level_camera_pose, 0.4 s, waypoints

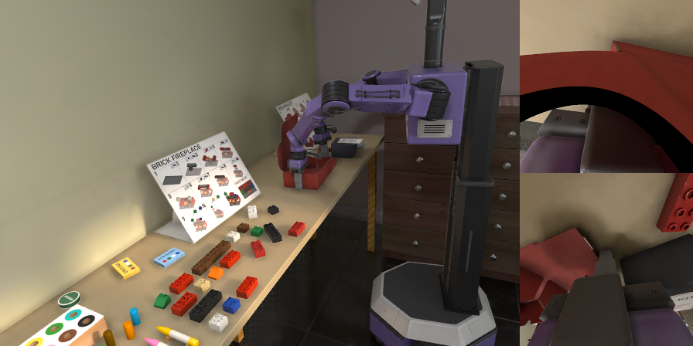R 277 608 1753, 15 98 -11, 65 -1 76, 0. L 108 609 1411, -1 100 0, 43 1 90, 13. Base. Camera 624, -4 36 93, 99 10 0
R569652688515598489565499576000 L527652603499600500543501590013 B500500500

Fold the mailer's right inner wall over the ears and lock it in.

R567650687527592473538516591000 L527654603500600499543501590003
